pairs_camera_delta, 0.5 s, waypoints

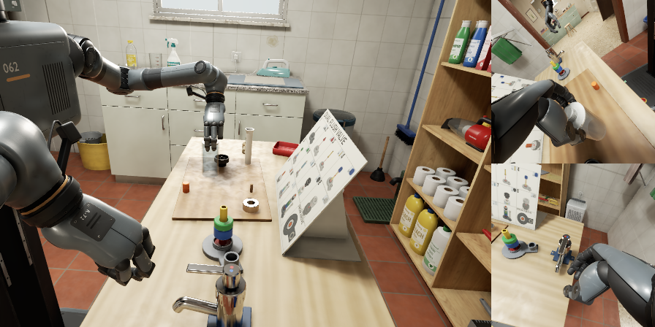R -180 141 459, -18 67 72, 95 32 -7, 22, tips 17 28 124, 25 66 125, 6 66 125, -13 40 67. L -119 -69 1058, -4 91 42, -11 -42 90, 49, tips 16 -14 124, 27 -80 125, 6 -79 125, -13 -40 64. Base. Camera 520, 5 -91 -42

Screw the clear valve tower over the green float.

R: position x=+0 y=+0 z=+0 grip=+1 thumb thumb_x=+0 thumb_y=+0 thumb_z=+0 index index_x=+0 index_y=+1 index_z=+0 middle middle_x=+0 middle_y=+0 middle_z=+0 ring ring_x=+0 ring_y=+0 ring_z=+0 | L: position x=+50 y=-19 z=-68 rotation rx=+1.2 ry=-16.5 rz=-8.0 grip=-15 thumb thumb_x=+2 thumb_y=-18 thumb_z=-2 index index_x=-1 index_y=+10 index_z=-1 middle middle_x=+0 middle_y=+11 middle_z=-2 ring ring_x=+0 ring_y=+0 ring_z=-5 | base forward=+0 left=+0 turn_left=+0.0
